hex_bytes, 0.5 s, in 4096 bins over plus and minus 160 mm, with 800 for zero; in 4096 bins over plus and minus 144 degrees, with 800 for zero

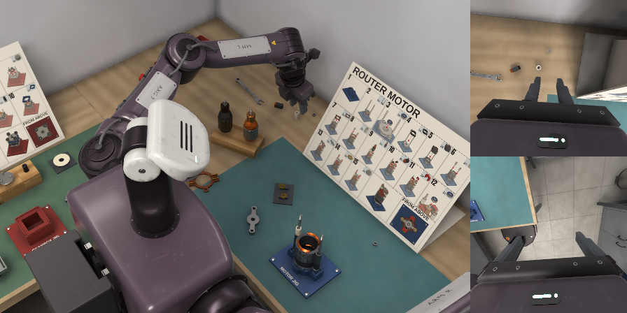R 408 930 353, 0 100 0, 59 0 -81, 110. L 179 1180 1222, 20 97 16, 62 0 -78, 32. Base. Camera 1269, 0 75 66, 100 0 0

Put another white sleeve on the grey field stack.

8008008008008008000008DC6AB9E2800800800B4B800800800
